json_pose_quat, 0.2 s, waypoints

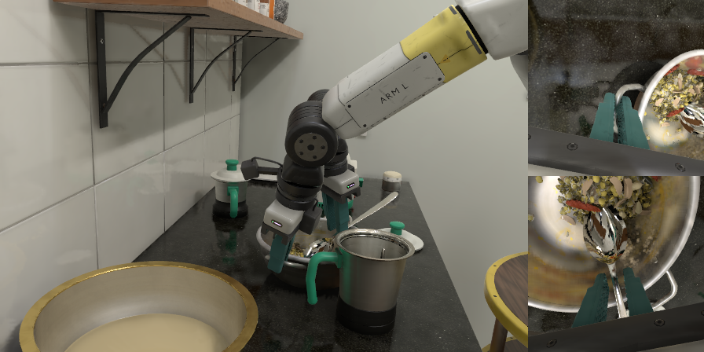R 582 -99 958, -16 -29 -94, 66 -74 12, 22. L 678 101 957, 18 -33 -93, -30 -92 26, 8. Camera 581 834 1307, 17 -95 -26, -98 -19 5
{"right": {"position": [0.582, -0.099, 0.958], "rotation": [0.111, 0.925, 0.341, -0.126], "gripper": 0.022}, "left": {"position": [0.678, 0.101, 0.957], "rotation": [0.152, 0.972, -0.136, 0.115], "gripper": 0.008}}

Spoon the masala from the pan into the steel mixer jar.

{"right": {"position": [0.579, -0.104, 0.942], "rotation": [0.109, 0.926, 0.340, -0.123]}, "left": {"position": [0.677, 0.101, 0.957], "rotation": [0.152, 0.972, -0.135, 0.115], "gripper": 0.000}}
